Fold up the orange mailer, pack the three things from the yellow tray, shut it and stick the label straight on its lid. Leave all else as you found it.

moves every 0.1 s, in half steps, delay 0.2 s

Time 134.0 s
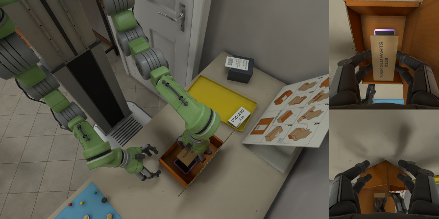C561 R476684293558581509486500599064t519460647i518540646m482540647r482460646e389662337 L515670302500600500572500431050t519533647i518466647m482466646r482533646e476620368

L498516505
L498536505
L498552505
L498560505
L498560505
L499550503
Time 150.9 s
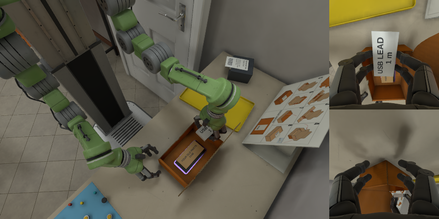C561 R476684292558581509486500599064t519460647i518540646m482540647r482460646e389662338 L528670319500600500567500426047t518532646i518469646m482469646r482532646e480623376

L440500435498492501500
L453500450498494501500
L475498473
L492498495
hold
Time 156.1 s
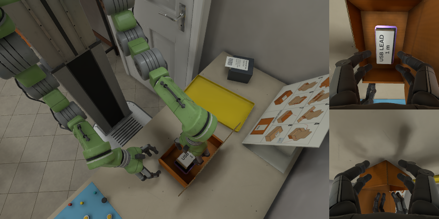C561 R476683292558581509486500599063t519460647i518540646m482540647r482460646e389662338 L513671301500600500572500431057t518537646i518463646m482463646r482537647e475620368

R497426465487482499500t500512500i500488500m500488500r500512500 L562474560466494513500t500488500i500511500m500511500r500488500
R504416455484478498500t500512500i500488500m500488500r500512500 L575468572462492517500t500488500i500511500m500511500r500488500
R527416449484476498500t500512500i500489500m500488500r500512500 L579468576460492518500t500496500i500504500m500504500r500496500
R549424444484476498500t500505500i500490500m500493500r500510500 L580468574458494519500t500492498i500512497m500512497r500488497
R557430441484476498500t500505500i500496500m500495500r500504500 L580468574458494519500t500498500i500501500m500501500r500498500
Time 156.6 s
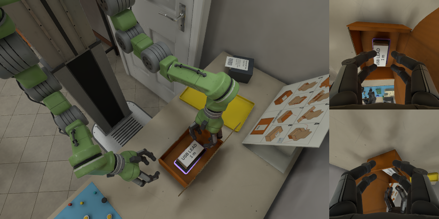C561 R478665282558581509468512594030t519478647i518524646m482524647r482477646e398654325 L530664316489595470577489437027t518520646i518477646m482477646r482522647e483626386

R558430441484476498500t500501500i500499500m500499500 L579466570460492518500t500497501i500503501m500503501r500496501
R559430443484478498500t500507498i500493498m500491498r500507498 L578466547460492518500t500498500i500503500m500504500r500496499
R558434445483478496500t500501500i500498500m500498500r500502500 L578466519459492516500t500485494i500522491m500523491r500477490
R552454458486482497500t500505498i500494498m500493498r500506498 L570470486463492515500t500499500i500501500m500501500r500499500
R546478474489488498500t500498501i500502501m500502501r500498501 L553480464468494512500t500503501m500496502r500505502
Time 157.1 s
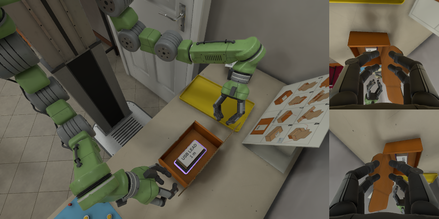C561 R494646266557581511449525582015t519485646i518516645m482515646r482485646e415637307 L552654329477573435583480448011t518514645i518486644m482487645r482512644e496625399

R533512496493494498500 L516502459481496507500
R520536512 L484522463t500504501i500495502r500507502
R509536518i500501501 L469528471r500505502
R505524513499500498500 L473522476r500505502
R502512506 L484516487
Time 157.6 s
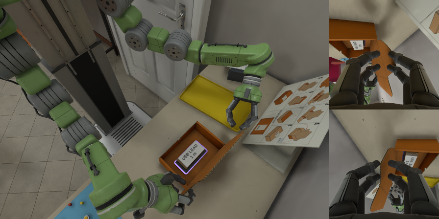C561 R503649264557582510444529577018t519483647i518517646m482517647r482482647e420636306 L556656320475560424586478454018t518517646i518483646m482483646r482516646e500626398

R501504502
L497500499
Lr500501500
hold
hold
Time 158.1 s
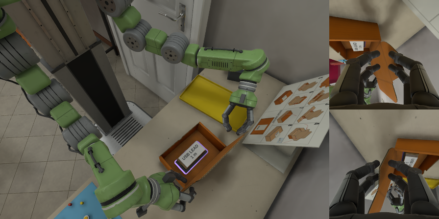C561 R504651265557581510444530577018t519483647i518517647m482517647r482482647e420637307 L554658318475561424586478454018t518517646i518483646m482483646r482519647e499628397

R496498501 Lr500499500
R496496501 L496498500
hold
R496498501
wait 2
L497490510t500504500i500496500m500496500r500505499
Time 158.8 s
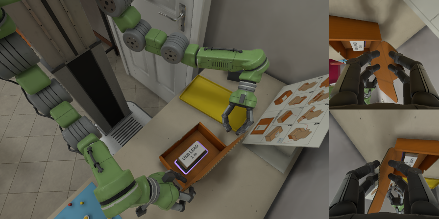C561 R503651265557581510444530577018t519483647i518517647m482517647r482482647e420637307 L554658318475561424586478454018t518517646i518483646m482483646r482517647e499628397

L502484521
L505476530r500505499
L509472535r500502500
L510472532
L509478524
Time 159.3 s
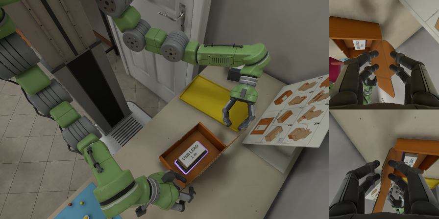C561 R503651265557581510444530577018t519483647i518517647m482517647r482482647e420637307 L555653323476561424586478454026t518521646i518479646m482479646r482522646e499626400

L505486513r500499500
L500494504
hold
hold
L507496491500506500500i500501500m500501500
L520496479500510500500t500494498i500509497m500509497r500491497
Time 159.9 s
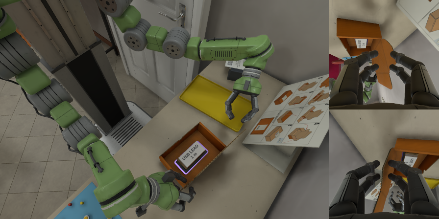C561 R503651265557581510444530577018t519483647i518517647m482517647r482482647e420637307 L557650327475561425586478454026t518521646i518479646m482479646r482521646e501625401

L531494469501514502500t500499500i500502500m500502500r500499500
L530496462501516502500t500495499i500507498m500508498r500493498
R496500500502504499500 L514502464502512499500t500489496i500516494m500516494r500484494
R492498501503508501500 L493514471502506499500t500499500i500503500m500502500r500498500
R488496502503510501500e500496500 L475522475t500504502i500494503m500493503r500506503e494526485
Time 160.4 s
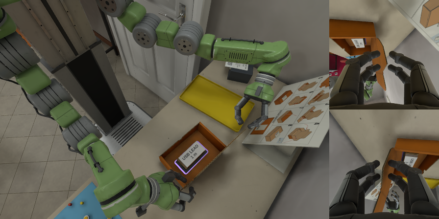C561 R503651265557581510445529578018t519483647i518517647m482517647r482482647e419638307 L563650319465561429580480443011t518515645i518487644m482488644r482513644e513613393

R488496502501512502500 L469526480m500487504r500512505e483540489
R490498502501512502500 L469528482i500492502e484532491
R494498502503510501500 L479520485m500497501r500502501e488518492
R496500501503506501500 L488510492m500499500e496508495
Le501502497
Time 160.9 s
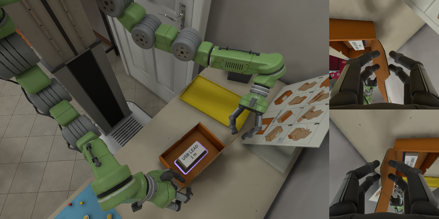C561 R501650265557582505453527584018t519483647i518517647m482517647r482482647e418638309 L557657313465561429580480443021t518519647i518482647m482481646r482519647e509620391

hold
hold
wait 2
Rt500505500i500495500m500495500r500505500 Lt500495500i500505500m500504500r500494500
hold
Rt500505500i500494500m500495500r500505500 Lt500495500m500504500r500494500
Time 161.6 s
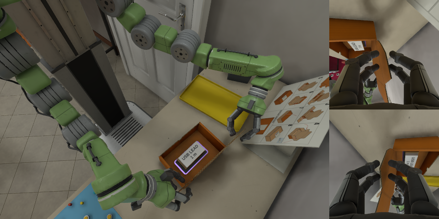C561 R501651265557582505453527584017t519484647i518516647m482517647r482483647e418638309 L557658312465561429580480443020t518518647i518482646m482481646r482518647e509620391

Rt500505500i500494500m500494500r500505500 Lt500495500i500505500m500505500r500494500
Rt500505500i500494500m500495500r500505500 Lt500495500i500505500r500494500
Rt500505500i500494500m500494500r500505500 Lt500495500i500505500m500505500r500494500
Rt500505500i500499500m500494500r500505500 Lt500495500i500505500m500505500r500494499
Rt500503498i500495497m500496498r500504498 Lt500495500i500505500m500505500r500495499
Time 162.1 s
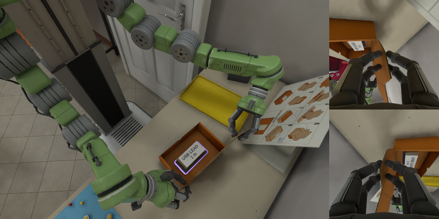C561 R501651265557582505453527584002t519492647i518509647m482509647r482490647e418638309 L557658312465561429580480443004t518510647i518489647m482488646r482509647e509620391

Rt500509495i500486493m500488493r500512494 Li500501500m500505500r500499499
Rt500514492i500477488m500480488r500520489 Lt500498499i500502499m500501500r500497499
Rt500516492i500476487m500478488r500522488 Lt500493496i500511495m500509496r500489495
Lt500487493i500520490m500518491r500480490
Lt500484491i500525486m500523487r500476486
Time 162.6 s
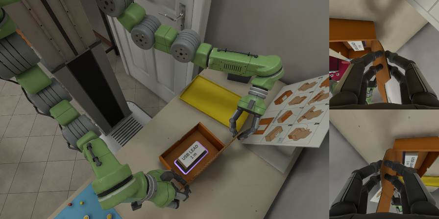C561 R501651265556582506453526584000t519493646i518507646m482506646r482492646e418638309 L557658312465561429580480443001t518507647i518490647m482491647r482507647e509620391

Ri500478488 Li500524487r500477487
Li500523488
Lm500521489
R496496501500502500500 L497498503500498500500
R497496503500506500500 L494498507500494500500
R495496508503514501500 L489498511501486502500
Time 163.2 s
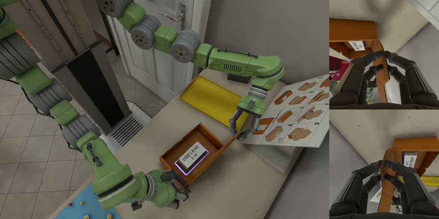C561 R501651265556582506453526584000t519493646i518507646m482506646r482492646e418638309 L557658312464561429580480443000t518506646i518492646m482492646r482506646e509620391

R492498514507524502500 L482498515501476504500
R492496514508526503500e501510513 L478498519501468504500
R495496510507522502500e503506507 L476498522501464504500
R497498510506518500500e503506507 L475500518502464506500
R498500511508522499500 L475500514500466506500
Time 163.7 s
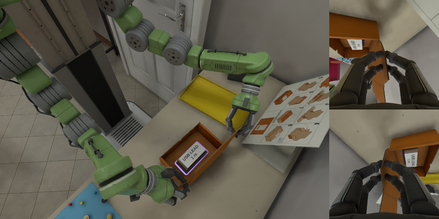C561 R500651268555583499469521593000t519493646i518507646m482507646r482493646e418640312 L553658316481561424592483463000t518506646i518492646m482492646r482506646e496632397

R497500514513526499500 L475502512498466507500
R498500516514530499500 L473500513497466510500
R498500518514530497500 L472502511495466510500
R500500517511528496500 L471502509495466508500
R499502515510528494500t500515492i500479489m500478488r500519490 L472502506495466508500
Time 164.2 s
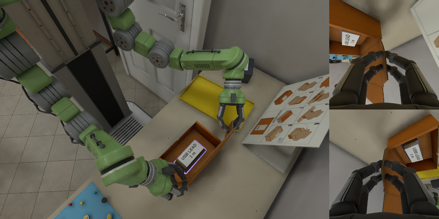C561 R500651270555584495490512599000t519493646i518507646m482507646r482494646e417642316 L549658320500561421599489492000t518506646i518493646m482492646r482506646e480642404

R498502516512528491500 L472504500491468510500
R497502519511530489500 L473504498488468509500
R497504520511532489500 L473506498488468509500i500522489m500522488r500479489
R499504520513534489500 L475504497488470507500
R499502520510534487500 L479504495489474504500
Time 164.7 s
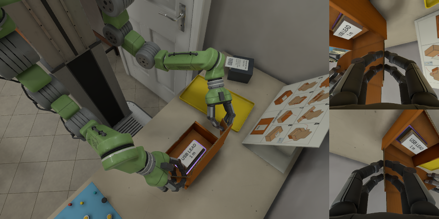C561 R500652274557581488518503598000t519494646i518507646m482507646r482494645e414646321 L543659321522556420597498524000t518505646i518492646m482492646r482505646e465649409

R499504520509532486500 L482504492489476504500
R501504519507532484500 L481506490486472503500t500486493m500523487
R501504519506532483500i500477487m500477487 L479508491484468504500
R501504519506532483500 L477508492484468504500
R499508520503528481500 L480508493483474500500
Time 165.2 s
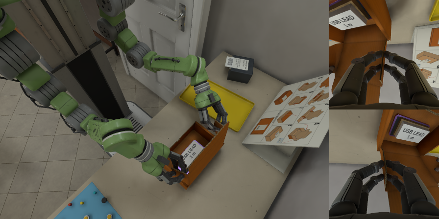C561 R500653279561575474549489586000t519494645i518507647m482507646r482494645e409651329 L538660320543548424585507552000t518505645i518492646m482491647r482505646e454652414

R497510520496522480500 L482512498483482494500
R491516521489514478500 L484516502480490486500
R483524522482506475500 L483522507477498479500
R479528523476500473500 L483528511475500473500t500487494i500523487m500524486r500480490
R480532521475498473500 L485530510474502472500
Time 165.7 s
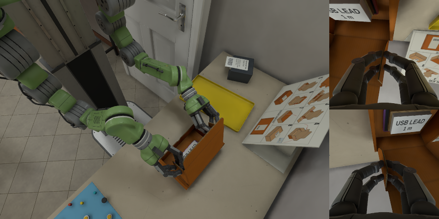C561 R498656284568560459561483577000t519495645i518508647m482507646r482494645e397660339 L534663320557531424577511562000t518505645i518492647m482491647r482505646e444656422

R483530517475500475500 L486528508475502475500
R486526514479500480500 L490524506481500479500
R491520510486498486500m500476486r500517491 L495518504488498485500
hold
hold
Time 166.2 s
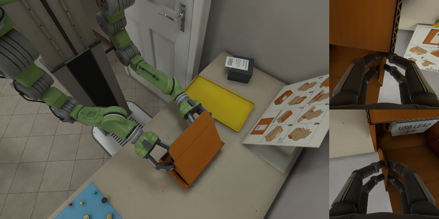C561 R494661287578537450558486580000t519495645i518508647m482507646r482494645e380666348 L532668323561505421579507561000t518505645i518492647m482491647r482505646e439664427

R499502503
hold
Rt500507497i500488494m500487494r500509496
Rt500501500i500499500m500500501r500501500
Rt500499500i500501500m500501500r500499500
Rt500498500i500501500m500501500r500499500
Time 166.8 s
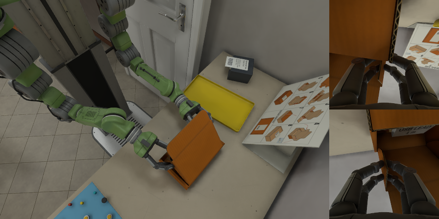C561 R494662287578536450558486581000t519494646i518509647m482508647r482493645e379666348 L532668323561504421579506561000t518505645i518492647m482491647r482505646e439665427

R500502500t500498500i500501499m500502499r500498500
Rt500497499i500502499m500503499r500498499
Rt500490500i500509499m500509499r500490500
Rt500483500i500514500m500514500r500482500
Rt500476500i500518500m500518500r500478501 Lt500488494i500524486m500525485r500481490
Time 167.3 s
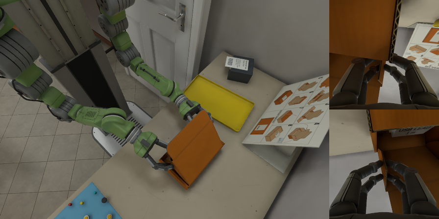C561 R494662288579537450558487581012t519486646i518514646m482514646r482487645e379666348 L532668323561504421579506561000t518505645i518492647m482491647r482505646e439665427

Rt500476499i500519500m500519500r500480501
Rt500488500r500488501
Rt500498501i500508500m500508500
Rr500499500
hold
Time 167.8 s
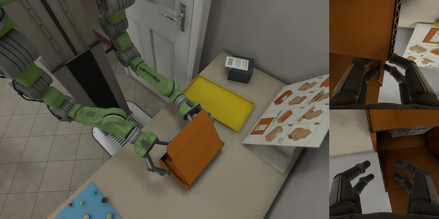C561 R494662288579537450558487581056t519463646i518534646m482534646r482465647e379666348 L532668323561504421579506561000t518505645i518492647m482491647r482505646e439665427

R496498501499498498500
R493496503499496498500
R482490509501488502500
R466482518501474504500
R456478513500462504500
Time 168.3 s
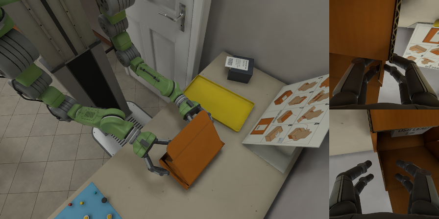C561 R492661289582537456552487584054t519465647i518535646m482535646r482465646e377666349 L532668323561504421579506561000t518505645i518492647m482491647r482505646e439665427

R456476498495454504500
R461474477491446505500
R465474456487438505500 Lt501488495m500525484r500482491
R475472447488438509500
R487468449495442515500
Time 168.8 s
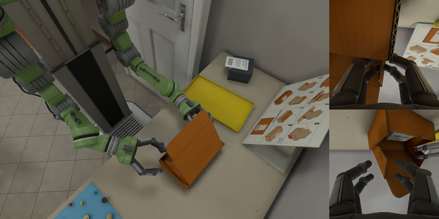C561 R482655287591540491513493599054t519465647i518535646m482535646r482466646e381665345 L532668323561504421579506561000t518505646i518492647m482491647r482505646e439665427

R507460457508450527500
R534454465522460539500
R551450476527468547500
R551450482528470549500 L498500501
R549454489527474547500
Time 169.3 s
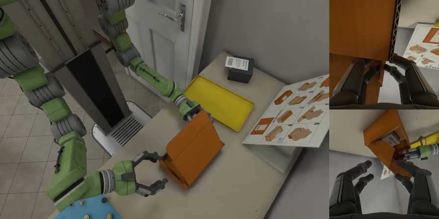C561 R488644277569561538472474592054t519465647i518535646m482535646r482466646e403646311 L532668323561504421579506561000t519505646i518492647m482491646r482505646e439664427

R554462500523476543500
R559472524517482532500
R564486554508492516500
R570496574
R572500579
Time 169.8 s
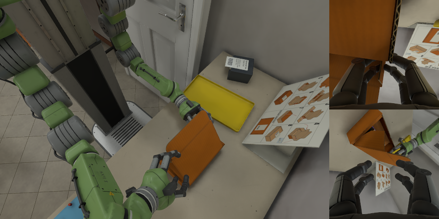C561 R502637282543569559467451581054t519465647i518535646m482535646r482465646e425618299 L532668323561504421579506561000t519505646i518492647m482491646r482505646e439664427

R567502579
R556506577499500496500
R535510568493500492500
R508512555481500484500 Li500524486m500526484r500483492
R488514541472500477500
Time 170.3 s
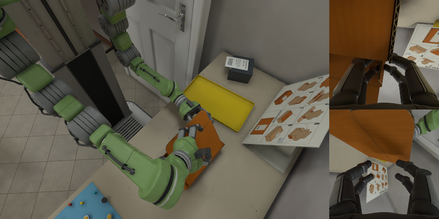C561 R519639304545570555466457583054t519465647i518535646m482535646r482465646e433624309 L532669323561504421579506561000t519505646i518492647m482491646r482504646e439664427

R478520532466498473500
R477528524464498473500i500502501
R483538517467498476500i500503501
R489542511470498479500
R495538504473500480500
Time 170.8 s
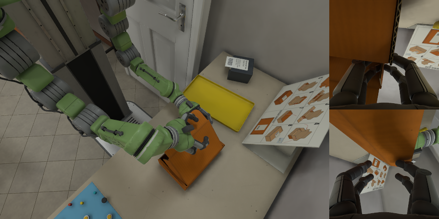C561 R515643309560571536459489591053t519465647i518534646m482535646r482465646e423641321 L531669323561504421579506561000t519507647i518493646m482492646r482505646e439665427

R498528501479500485500i500503502
R498516501488500492500
hold
hold
hold
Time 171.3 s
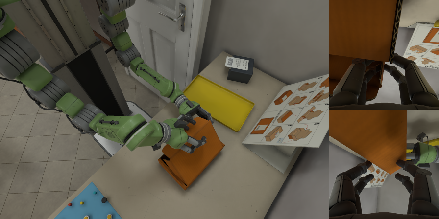C561 R515648310568569526459507591056t519465647i518537647m482535646r482465646e418649326 L532669323561504421579506561000t519507647i518493646m482492646r482505646e439665427

Lt500492496i500513493m500515492r500491496
Ri500499500 Lt500499500i500501500m500502500r500499500
Ri500498500 Lt500501500i500499500m500499500r500501500
Lt500502500i500499500m500499500r500501500
Ri500498500 Lt500502499i500498499m500499499r500502499
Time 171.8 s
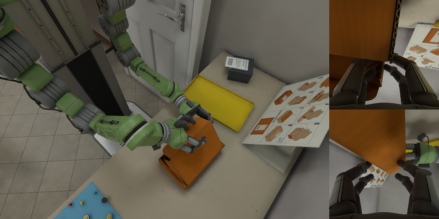C561 R515648310568569526459507591056t519465647i518537647m482535646r482465646e417649326 L532669323561504421579506561000t519508647i518492647m482490647r482506647e439665427

Lt500502499i500497499m500498499r500502499
Ri500498500 Lt500508499i500492500m500492500r500509500
Ri500497500 Lt500514499i500487500m500487500r500516500
Lt500515499i500487500m500487500
Ri500497499 Lt500508500i500491500m500492500
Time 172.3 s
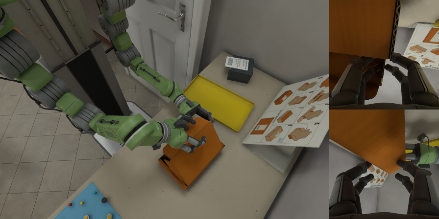C561 R515648310568569526459507591056t519465647i518536647m482535646r482465646e417649326 L531668323561504421579506561016t519517646i518485646m482483646r482514646e439665427

Lt500502500
Ri500496499
L499500503499502498500t500499500
L496500506499504498500
Ri500495500 L491502514501510497500
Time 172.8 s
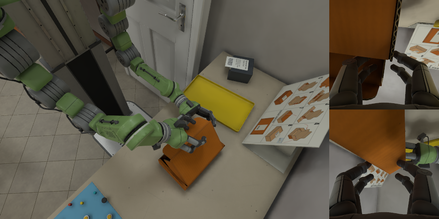C561 R515648310568569526459507591056t519465647i518537646m482535646r482465646e417649326 L531669323560503420579506560033t519525646i518476646m482476646r482524646e439665427

L480506527502522495500
L477500535503532490500
Ri500494500 L488492541508540493500
L503486546516546496500
L525482548525548503500
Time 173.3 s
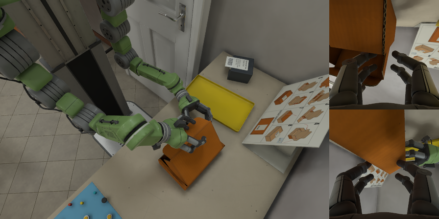C561 R515648310568569526459507591055t519465647i518536647m482535646r482465646e417649326 L527668331537505407593499537032t519525646i518476646m482476646r482524646e435669427

Ri500494499 L543482545536550510500
L548492529537552507500
L541504506534554500500
L533512485530558495500
L528516472528560494500
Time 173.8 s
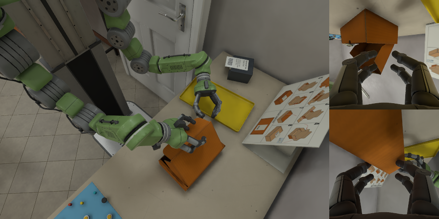C561 R515648310568569526459507591053t519465647i518534646m482535646r482465646e417649326 L535667338495530405600498495032t519525646i518476646m482476646r482524646e465666416

L523518465525560492500
Ri500497500 L522518463524558491500
L521518462522554491500
L518516459520548492500
L508516460514530492500
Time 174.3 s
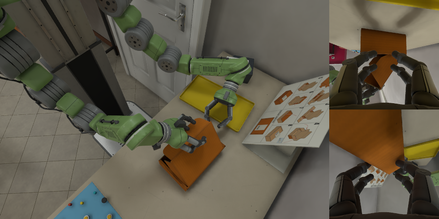C561 R515648310568569525459507591053t519465647i518534646m482535646r482465646e417649326 L542674329448551432579499439032t519525646i518476646m482476646r482524646e499646401

Ri500498500 L500518461507512495500
L496520474
L495516487
L495510498
Lm500501501
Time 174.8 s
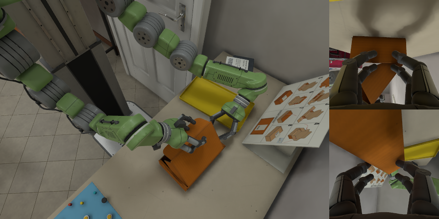C561 R515648310568569525459507591053t519465647i518534646m482535646r482465646e417649326 L542678322443555440572500431032t519525646i518476646m482475646r482524646e508634392

Ri500499500 Lr500500501
hold
Ri500500501
R500512494497502497500
R500522494492502495500
R499530496487502490500 Lm500501501
R497532497484504487500i500498500
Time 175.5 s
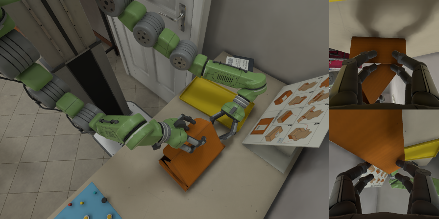C561 R515649310569568524459510591055t519465647i518535647m482535646r482465646e416651327 L542678322443555440573500431032t519525646i518476646m482476646r482524647e508634392

R494538500483504485500
R493540503483502483500
R490540506482500481500
R488538507480500482500
R488540509480500482500i500497499
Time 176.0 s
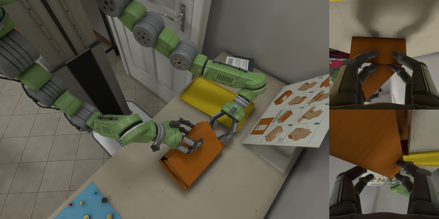C561 R514658311579560512464530588056t518465647i518536647m482535646r482465646e405660334 L542678322443555440573500431032t519525646i518476646m482476647r482524647e508634392

R488540507483502485500
R491534504503502501500t500501500i500496499
R493528503523500521500
R490520506535498534500
R484520513539498539500t501505500i500497500m500496500r500504500
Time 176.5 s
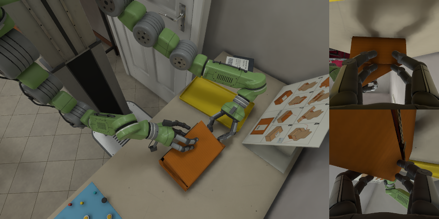C561 R511665313583556508466537587058t518463647i518537646m482535646r482466646e399663338 L542678322443555439573500431032t519525646i518476646m482477647r482525647e508634392

R482528514533500536500t501514498i500491499m500488498r500512498 Lm500499500
R483540511529500530500t502525496i500483496m500479495r500521495
R482550509521500522500t503530496i500482495m500480494r500520494
R486560508515500518500t504525497i500490497m500490497r500510497
R488562509t504512501i500515504m500517504r500482504 Lm500500501
